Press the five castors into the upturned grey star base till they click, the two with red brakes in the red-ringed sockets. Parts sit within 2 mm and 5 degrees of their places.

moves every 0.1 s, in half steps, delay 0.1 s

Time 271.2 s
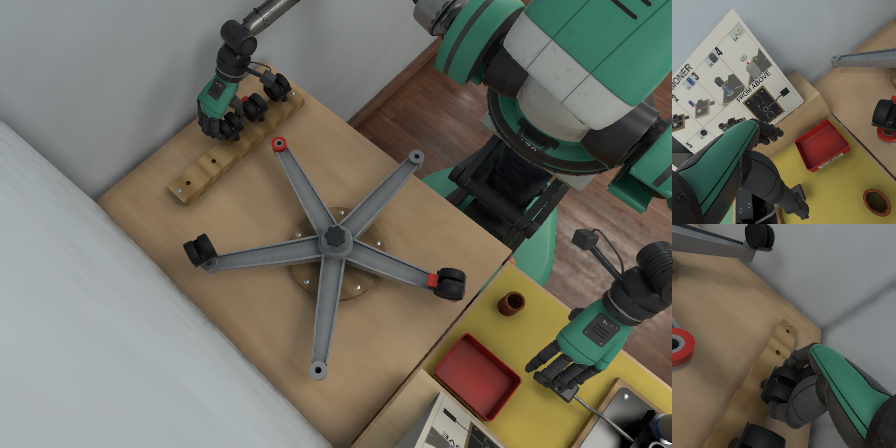C567 R429739414500600500431500427041t516518624i520575625m503574625r487574622l472588609e511682482 L585704281499600500568500573096t515512623i521394624m504394625r487393622l472396602e680690292

R512430463m501484495l500499500
R524434435i501471491r500493499l500498500
R535442409
R540452398502500501500
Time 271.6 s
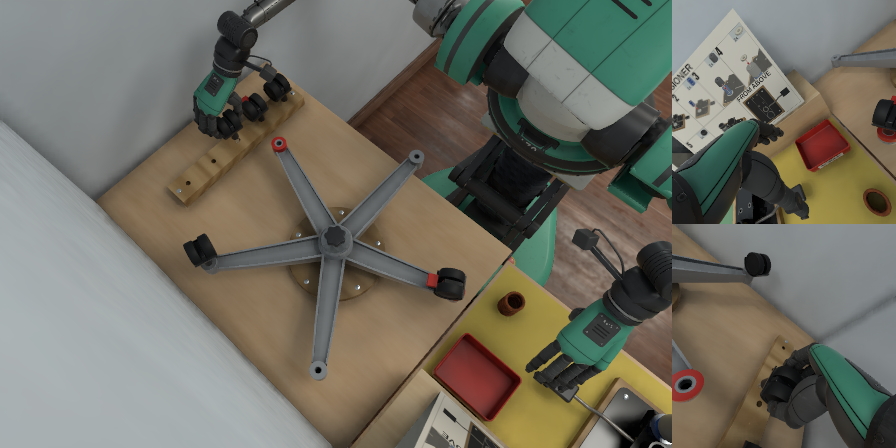C567 R433726405500600500431500427041t517518624i520575625m504574625r487573622l472586610e510683481 L585704281499600500568500573096t515512623i521394624m504394625r487393622l472396602e680690292

R540462393
R541468392501500503500t502549478r501492498l500498500e455556434
R542474390
R543474388501500503500
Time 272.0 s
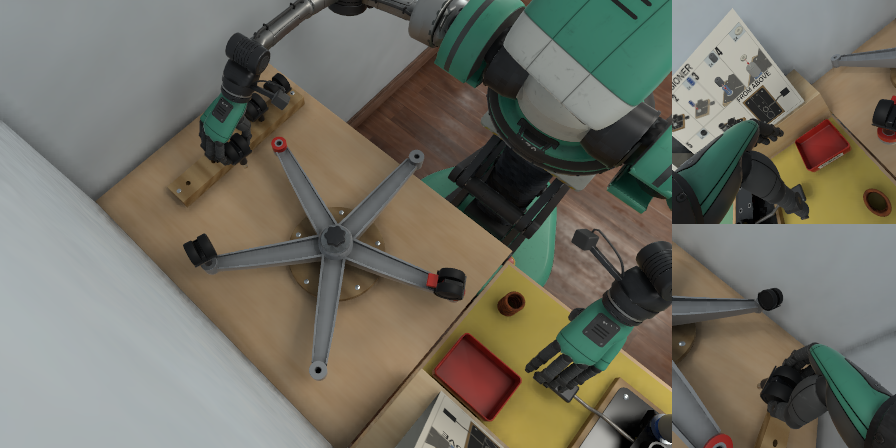C567 R441719383499600501431500428041t517518624i521575625m504574625r487573622l472584610e502694471 L585704281499600500568500573096t515512623i521394624m504394625r487393622l472396602e680690292

R545480389
R545482389502500501500l500499500
R543484388
R543486388501500503500
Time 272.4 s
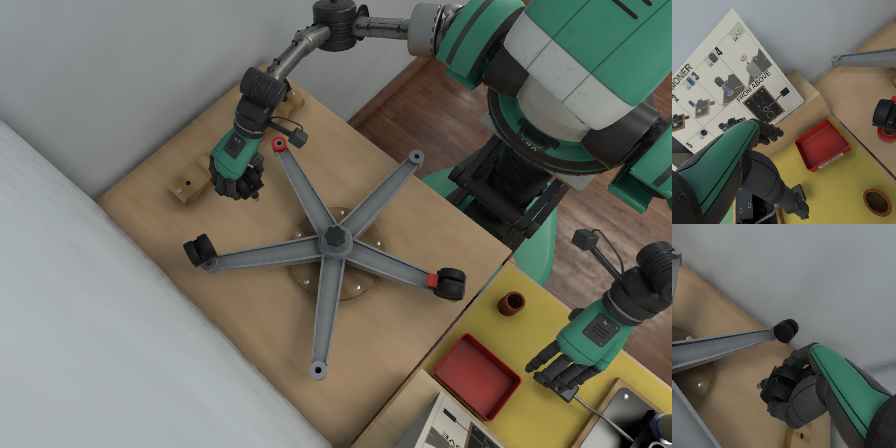C567 R449715361499600502431500428041t517518624i521575625m504574625r487573622l472582610e494702452 L585704281500600500568500573096t515512623i521394624m504394625r487393622l472396602e680690292

R545488389
R545488389501500503500t501549478l500499500e495496399
R545490389e501490401
R544490391501500503500
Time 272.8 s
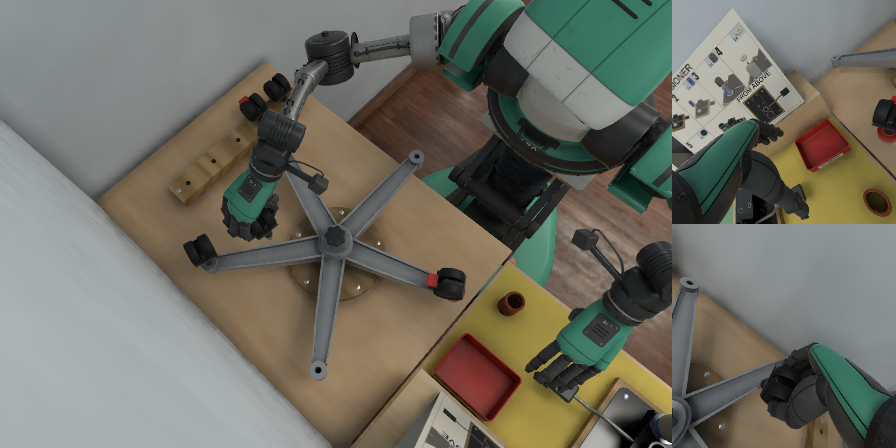C567 R457713341498600502431500428041t517518624i521575625m504574625r487573622l472582610e492704431 L585704281499600500568500573096t515512623i521394624m504394625r487393622l472396602e680690292

R545494389
R543494388
R543496388501500503500
R544496391
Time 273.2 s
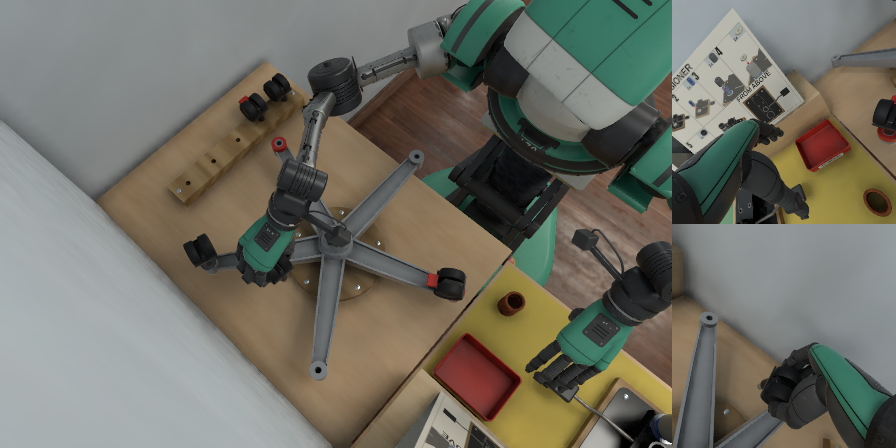C567 R465712318497600503431500428041t516518624i521575625m504574625r487574622l472581610e495701410 L585704281500600500568500573096t515512623i521394624m504394625r487393622l472396602e680690292

R545500389
R543502388
R541506392499500502500
R540508398
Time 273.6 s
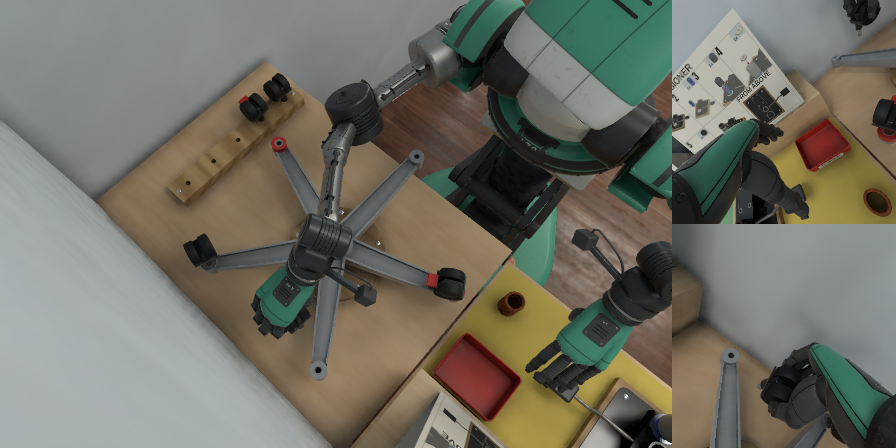C567 R475712293497600504431501428041t516518624i521575625m504574625r487574622l472581610e504696389 L585704281500600500568500573096t515512623i521394624m504394625r487393622l472396602e680690292

R533512417
R523516442
R509516468499500502500
R503508488
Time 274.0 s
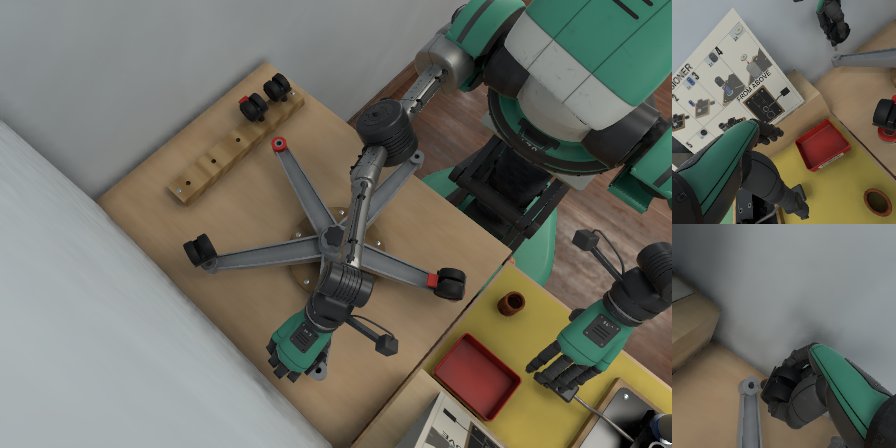C567 R481715277496600505431501428041t516518624i521575625m504574625r487574622l472581610e518689374 L585704281499600500568500573096t515512623i521394624m504394625r487393622l472396602e680690292

hold
hold
hold
hold
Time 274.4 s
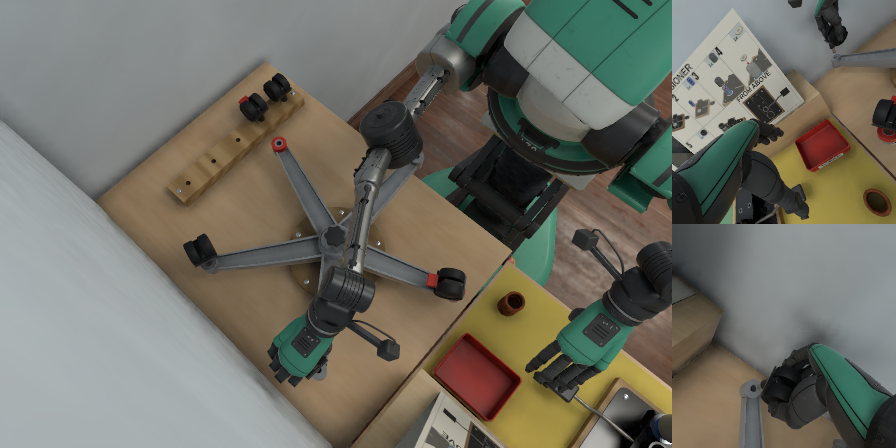C567 R481715277496600504431500428041t516518624i521575625m504574625r487574622l472581610e520688372 L585704281499600500568500573096t515512623i521394624m504394625r487393622l472396602e680690292

hold
R502504501
R505510499
R505520499
R504528498
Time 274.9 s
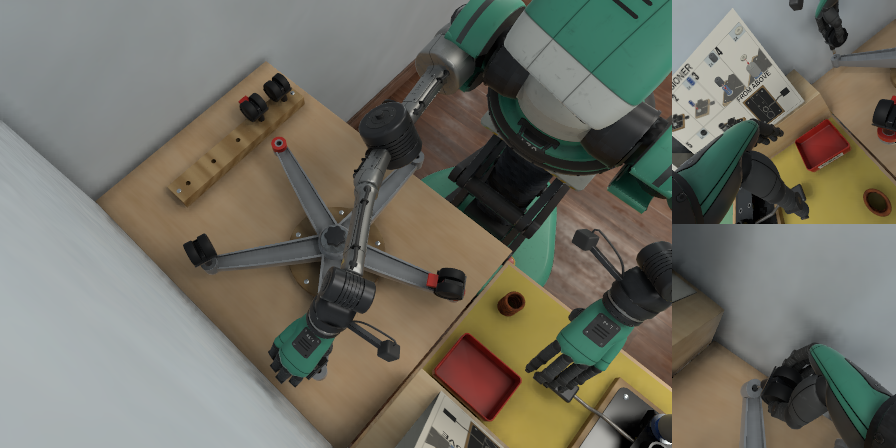C567 R482717276496600504431500428041t516518624i521575625m504574625r487574622l472581610e520689373 L585704281499600500568500573096t515512623i521394624m504394625r487393622l472396602e680690292

R502536501
R502540501
R500544500
R500544500
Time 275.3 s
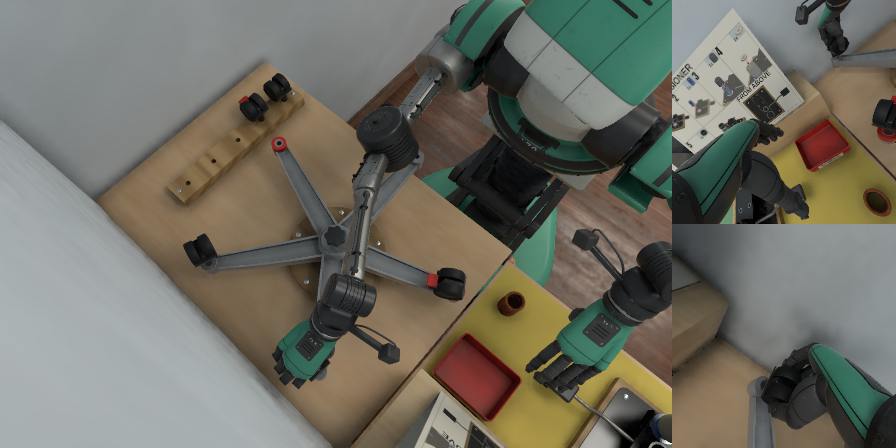C567 R482723276496600504431500428041t515518624i521574625m504574625r487574622l472581610e519693373 L585704281499600500568500573096t515512623i521394624m504394625r487393622l472396602e680690292

R502542501
Rt506549478i499472491m501485495r501492498l500499500
hold
hold
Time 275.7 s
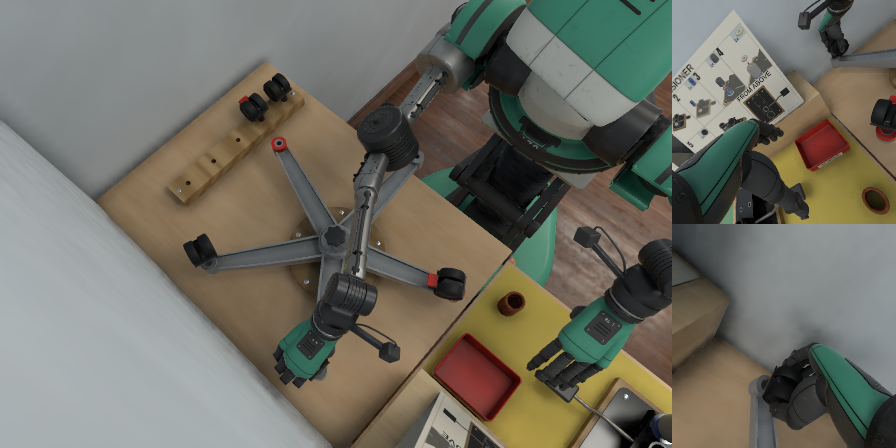C567 R482725276495600503431498428041t514519624i521575625m504575625r487575622l472581610e519695374 L586704282499600500568501573096t515512623i521394624m504394625r487393622l472396602e680690292

hold
Rt506549479r501493498l500499500
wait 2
R498528499
R499516497r500493499l500498500
R499506497
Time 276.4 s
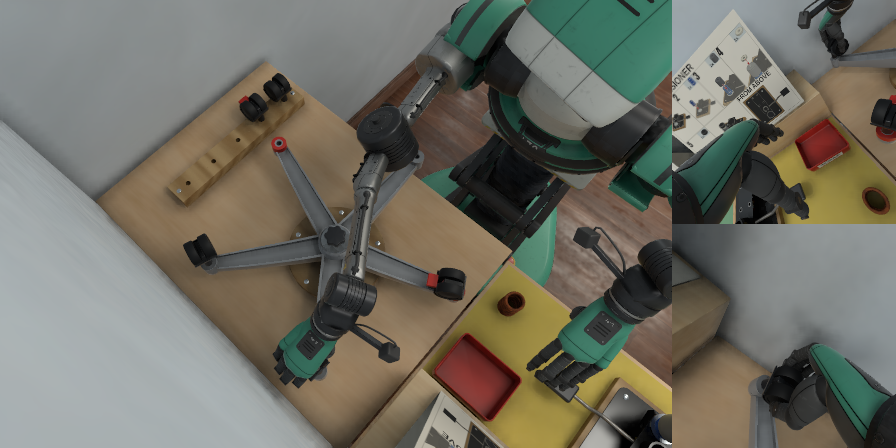C567 R482725276495600503431499428041t514519624i521575625m504575625r488575621l472579610e519695374 L586704282499600500568501573096t515512623i521394624m504394625r487393622l472396602e680690292

R501500498
R500496500
R500490500l500498500
R501488498
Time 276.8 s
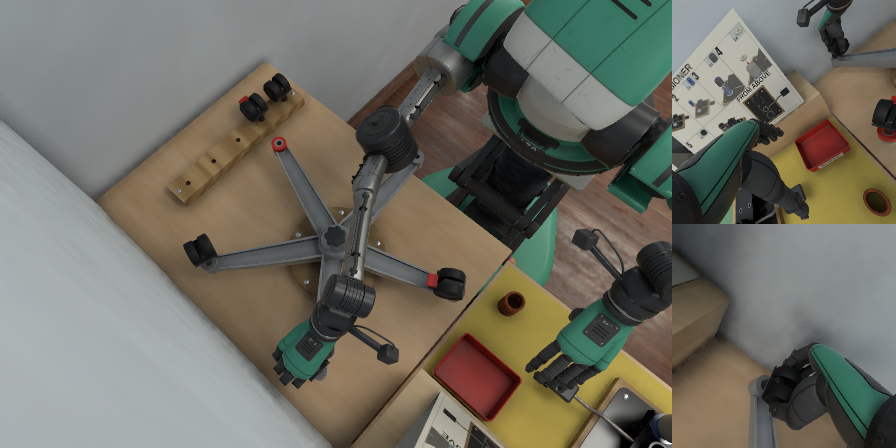C567 R482725276496600504431501428041t515519624i521575625m504575625r487575622l472577610e519694373 L585704281499600500568500573096t515512623i521394624m504394625r487393622l472396602e680690292

hold
R503488499
Rl500498500
hold
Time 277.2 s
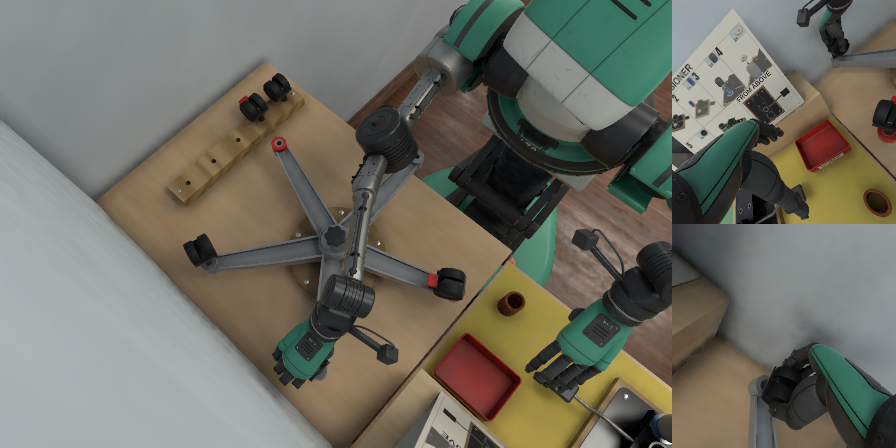C567 R482725276496600505431501428041t515518624i521575625m504575625r487575622l472576610e519694373 L585704281499600500568500573096t515512623i521394624m504394625r487393622l472396602e680690292

R502498501500500500500t504539487i499478494m500488497r501495499
R502496501t501514498i500493499m500496499r500498500l500501500
Rt500499500i500501500m500501500r500501500l500502500
R501496498t500499500i500501500m500501500r500501500l500503500
Rt500499500i500502500m500502500r500502500l500503500
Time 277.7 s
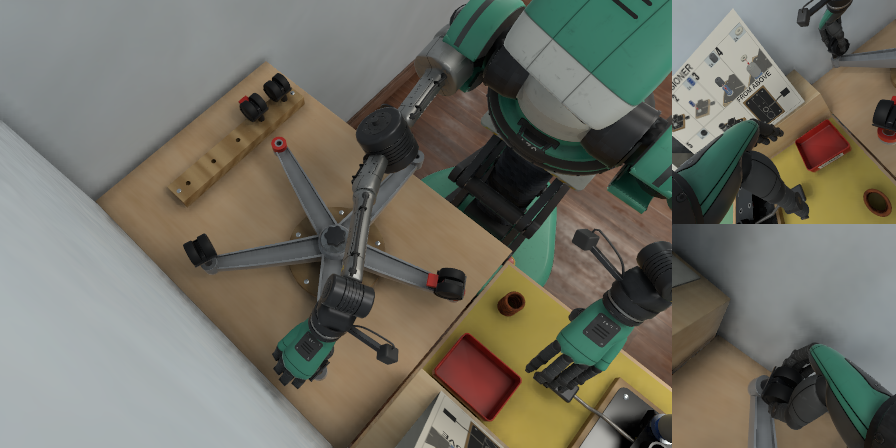C567 R482724276496600505431501428044t515517624i521576625m504576625r487575622l472575610e519694373 L585704281499600500568500573096t515512623i521394624m504394625r487393622l472396602e680690292

Rt500499500i500502500m500502500r500503500l500504500
Rt500495499i500505500m500505500r500506500l500506500
Rt500490500i500510500m500510500r500510500l500511500
Rt500492500i500509500m500510500r500509500
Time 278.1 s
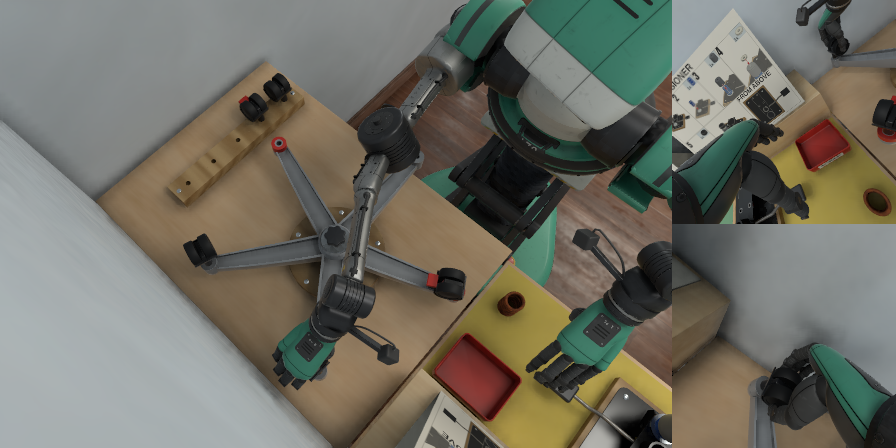C567 R482724276496600505431501428050t515514624i521579625m504579625r487579622l472580610e520693373 L585704281499600500568500573096t515512623i521394624m504394625r487393622l472396602e680690292

Ri500505500m500505500r500505500
R501500503t501500500
Ri500499500m500499500
hold
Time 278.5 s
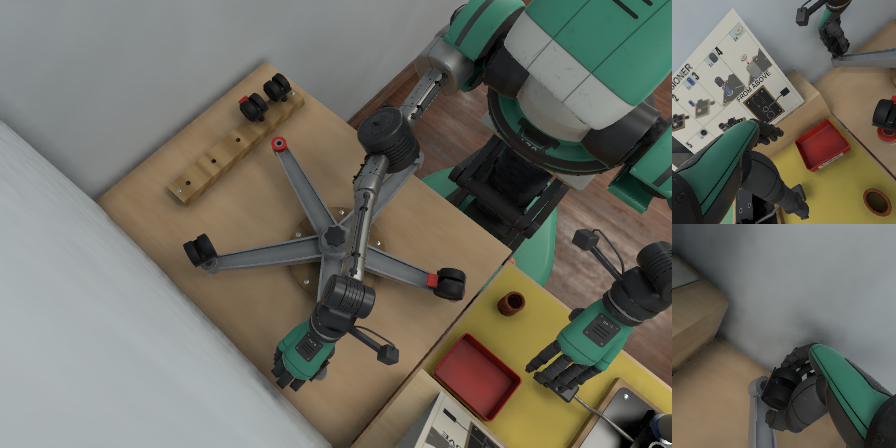C567 R482724276496600505431501428066t515506624i521587626m504587625r487587622l472589609e520694373 L585704281499600500568500573096t515512623i521394624m504394625r487393622l472396602e680690292

hold
R499484502
R499466502
R500448504
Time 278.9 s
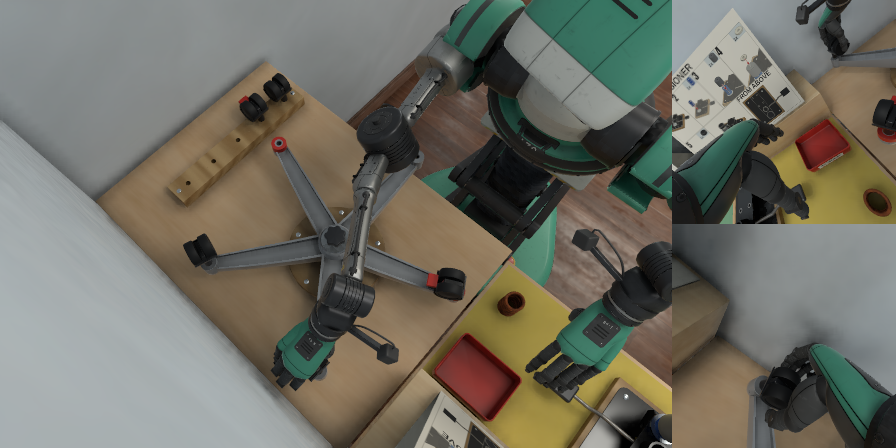C567 R482722276496600505431501428064t515507624i521586625m504587625r487587622l472588609e519693373 L585704281499600500568500573096t515512623i521394624m504394625r487393622l472396602e680690292

R498438511
R490434536
R483436564
R474450591
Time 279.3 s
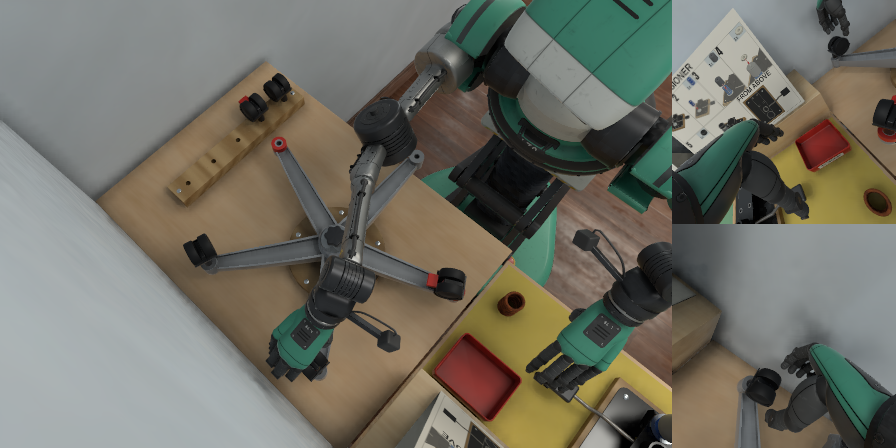C567 R481710281496600504431500428064t515507624i521586625m504587625r487587622l472588609e518689374 L585704281499600500568500573096t515512623i521394624m504394625r487393622l472396602e680690292

R473462605499500497500
R471476611e432530587
R471484611e442526591
R471492611501498498500
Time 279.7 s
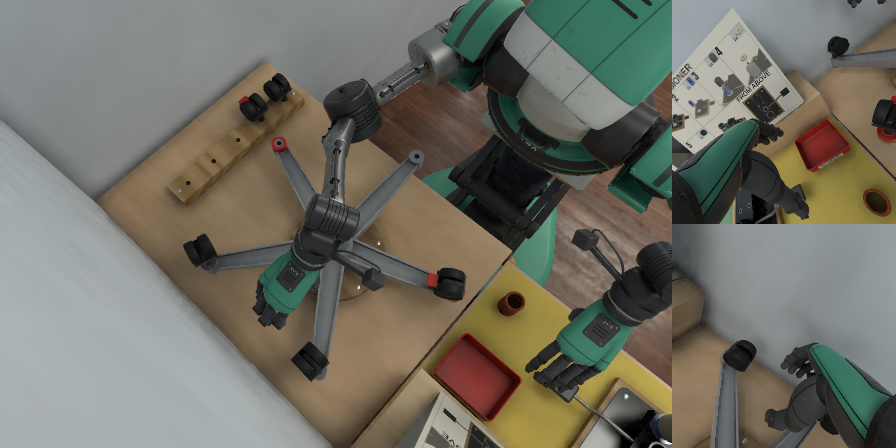C567 R476703302496600503431500428064t515507624i521586625m504587625r487587622l472588609e503695390 L585704281499600500568500573096t515512623i521394624m504394625r487393622l472396602e680690292

R471496611
R470500613
R470504613502500497500
R470506613500500496500
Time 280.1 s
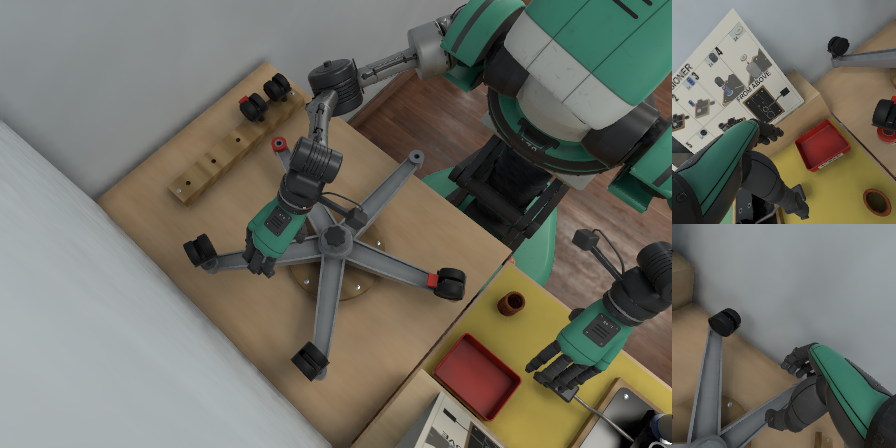C567 R470702324496600503431499427064t515507624i521586625m504587625r487587622l472588609e495700409 L585704281499600500568500573096t515512623i521394624m504394625r487393622l472396602e680690292

R470508613
R470510613e492510607
R471514611501500498500
R471516611499500497500
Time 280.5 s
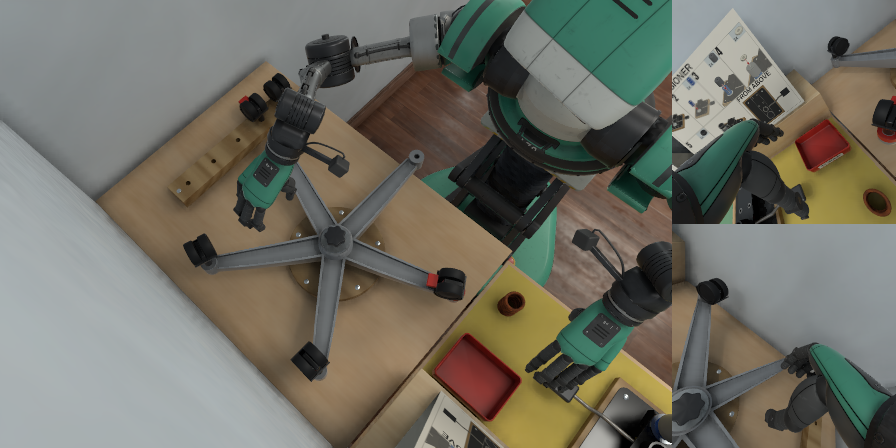C567 R465704343497600502431500427064t515507624i521586625m504587625r487587622l472588609e492704429 L585704281499600500568500573096t515512623i521394624m504394625r487393622l472396602e680690292

R471516611
R470518610
R470520610499500497500
R471524611
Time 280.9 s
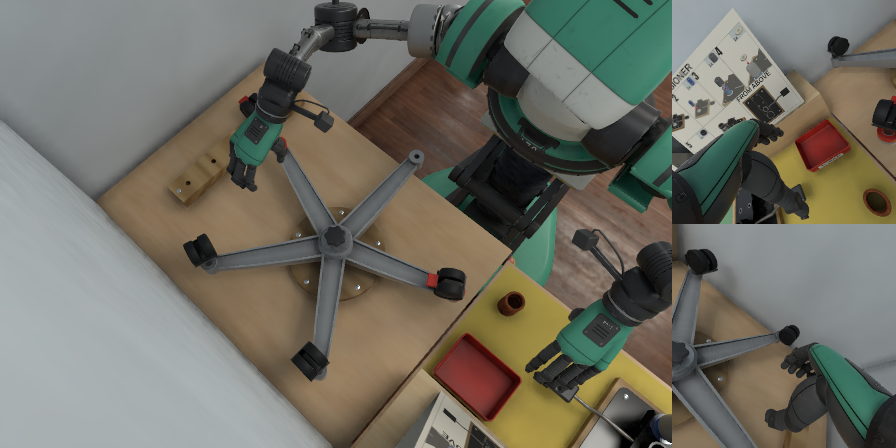C567 R459708368498600501431499427064t515507624i521586625m504587625r487587622l472588609e495704453 L585704281499600500568500573096t515512623i521394624m504394625r487393622l472396602e681690292

R471522611499500497500
R473524608e580360617
R475524606
R471526611499502497500
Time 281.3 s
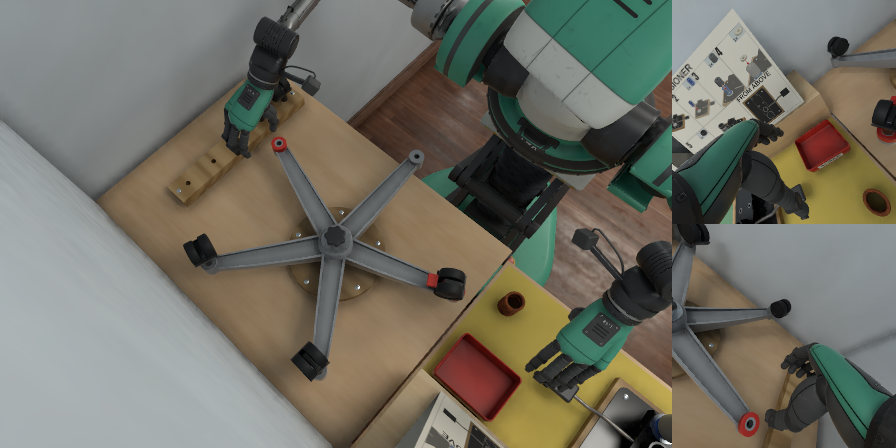C567 R453713390499600501432500427064t515507624i521586625m504587625r487587622l472588609e507685478 L585704281499600500568500573096t515512623i521394624m504394625r487393622l472396602e680690292

R472528609498502496500
R471532608
R473536605
R475538597
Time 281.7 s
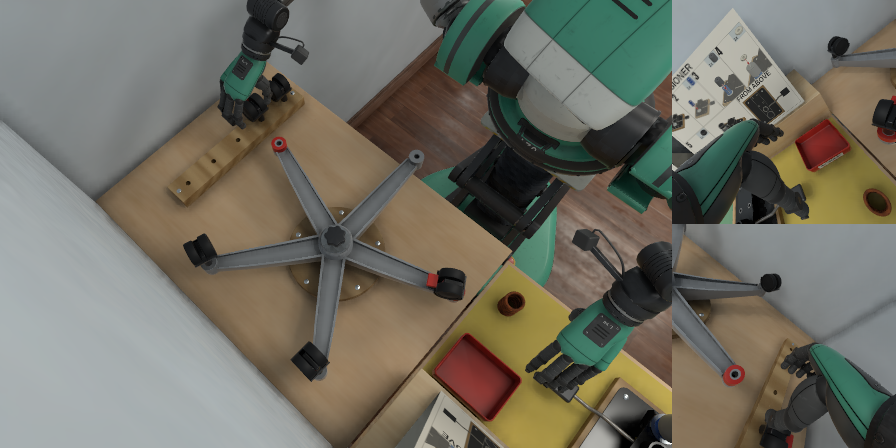C567 R448719412500600500431500427064t515507624i521586625m504587625r487587622l472588609e522669488 L585704281499600500568500573096t515512623i521394624m504394625r487393622l472396602e680690292

R480538586500500500500
R484534563
R491528539
R496516519
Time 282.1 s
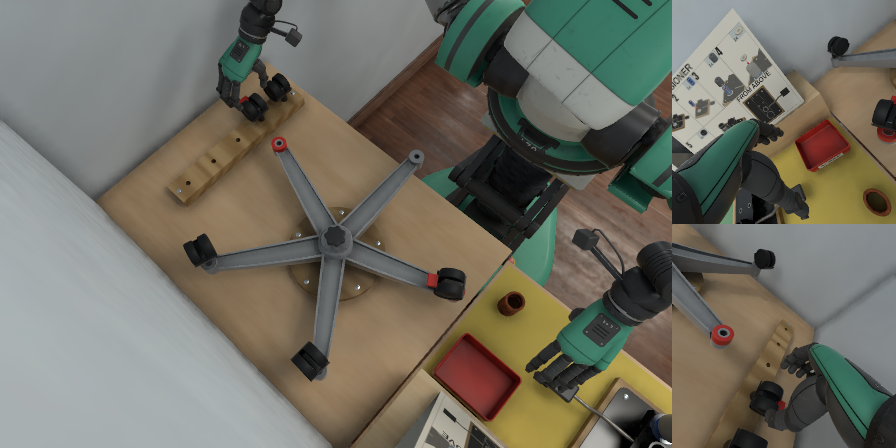C567 R444725426500600500431499427064t515507624i521586625m504587625r487587622l472588609e528668492 L585704281499600500568500573096t515512623i521394624m504394625r487393622l472396602e680690292

hold
hold
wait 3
R501498498
hold
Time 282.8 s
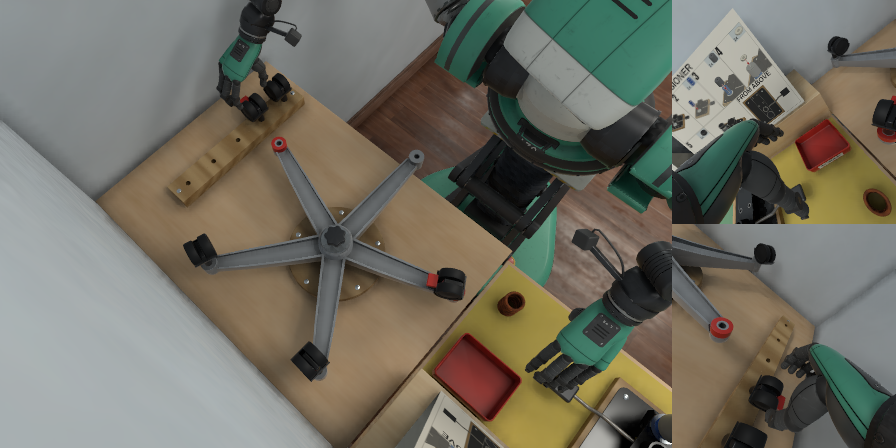C567 R443728429500600500431500427064t515507624i521586625m504587625r487587622l472588609e528669492 L585704281499600500568500573096t515512623i521394624m504394625r487393622l472396602e680690292

hold
hold
R500512500
R497526501
R498540499
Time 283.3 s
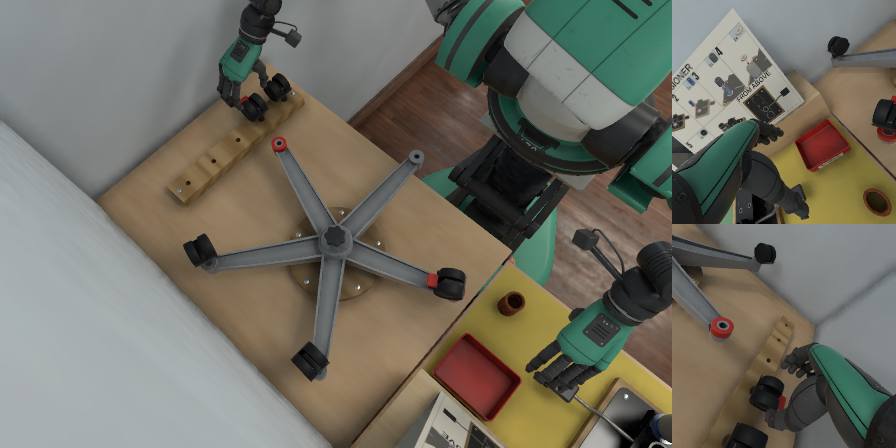C567 R443728428500600500431500427064t515507624i521586625m504587625r487587622l472588609e528669492 L585704281499600500568500573096t515512623i521394624m504394625r487393622l472396602e680690292

R500544500t500504500i500498500m500497500r500498500l500499500
R502544501t500506500i500495500m500495500r500495500l500497500
R500540500498498499500t500506500m500495500l500498500
R500532500t500505500i500495500m500495500r500495500l500501499
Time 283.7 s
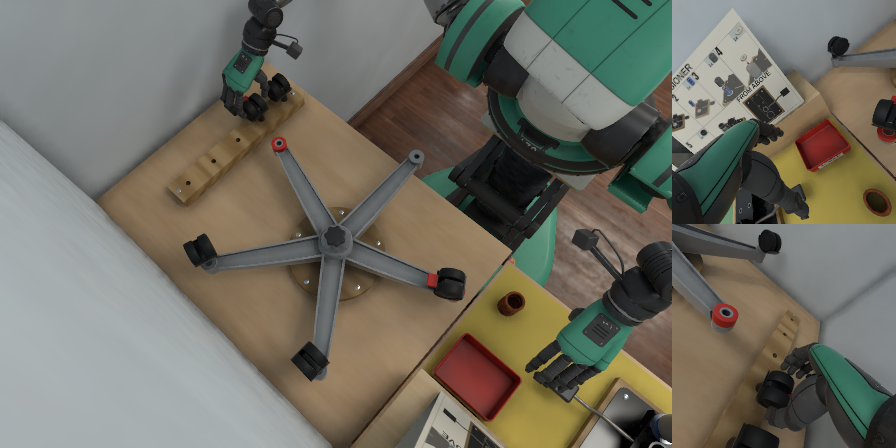C567 R443738428500600500431500427057t516511624i521583625m504583625r487584622l473584611e527670492 L585704281499600500568500573096t515512623i521394624m504394625r487393622l472396602e680690292

R500524500500500500500t499504500i500495500m500495500r500495500l499503498
Rt499504500i500495500m500495500r500495500l499504498
R502504501t500504500i500495500m500495500r500495500l499508498
Rt500504500i500495500m500495500r500494500
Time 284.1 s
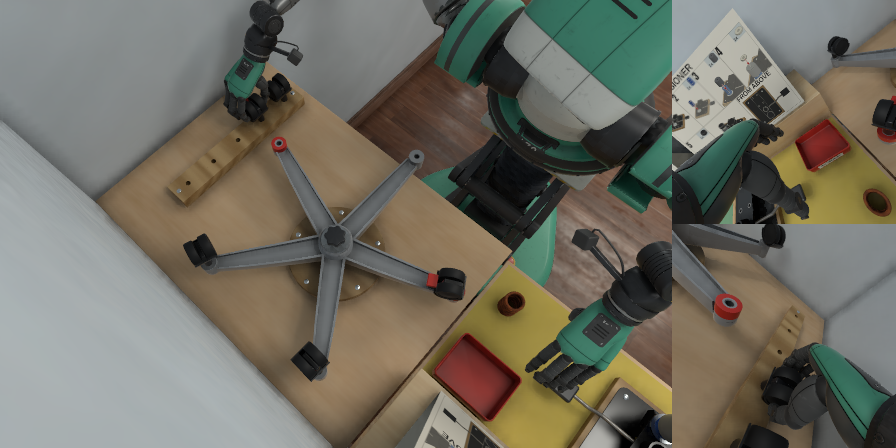C567 R443742428500600500432500427048t515515624i521578626m504578625r487579622l473582611e526671491 L585704281499600500568500573096t515512623i521394624m504394625r487393622l472396602e680690292

Rt500501500i500499500m500499500r500494500
Rt501520496i500490498m500496498l500502499
Rt503539488i500481495m500491497r501495499l500499500
Rt505551479i499474492m500487496r501492498l500497501
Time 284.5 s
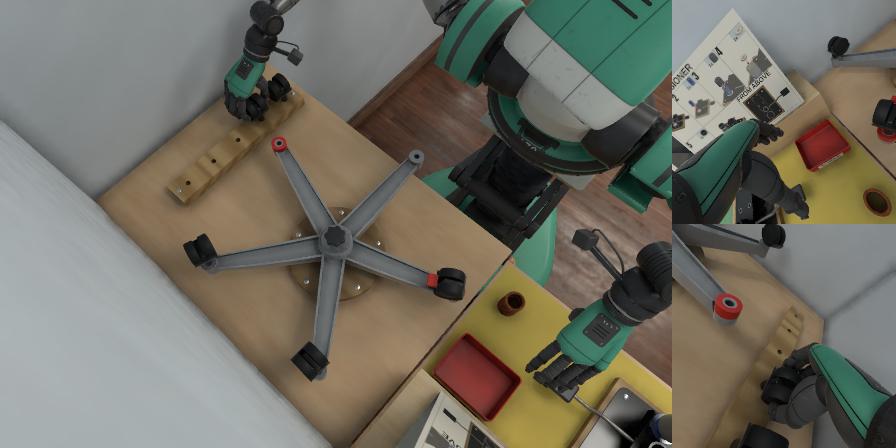C567 R443742428500600500432500427044t515516624i521575625m504575625r487574622l472590609e526671491 L585704281499600500568500573096t515512623i521394624m504394625r487393622l472396602e680690292

R500492500t505549480l500496501
R500478500t504549479i499472492m501485496l500497501
R498460499i500471491l500499500
R499446497
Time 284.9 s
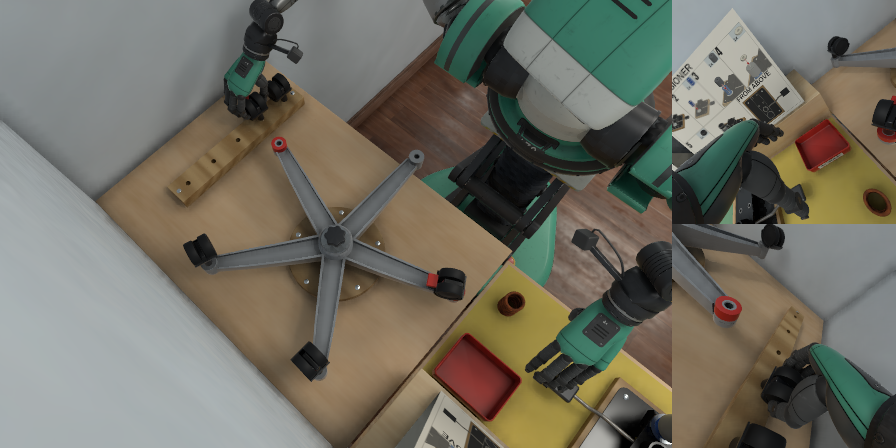C567 R443741429500600500432500427041t516519624i520575625m503575625r487574622l472586610e526671491 L585704281499600500568500573096t515512623i521394624m504394625r487393622l472396602e680690292

R503432490
R509420480
R517414464502500501500
R526418448503500502500
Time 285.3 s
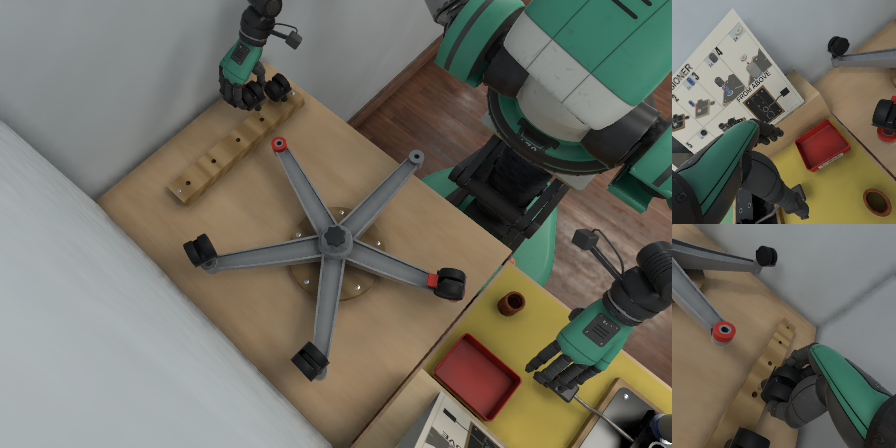C567 R444725426500600500432500427041t516519624i521575625m504575625r487574622l472586610e528669492 L585704281499600500568500573096t515512623i521394624m504394625r487393622l472396602e680690292

R535432433505500503500
R542448421505500503500
R543468416502500504500
R540488421502500504500
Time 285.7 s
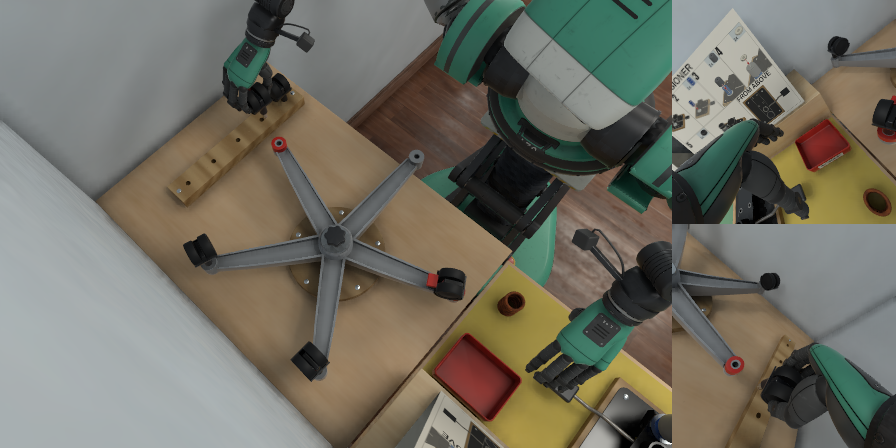C567 R452713412498600503432501427041t516519624i521575625m504575625r487574622l472586610e526666490 L585704281499600500568500573096t515512623i521394624m504394625r487393622l472396602e680690292

R532506438
R521520461502500501500t502549478l500499500
R511520481
hold
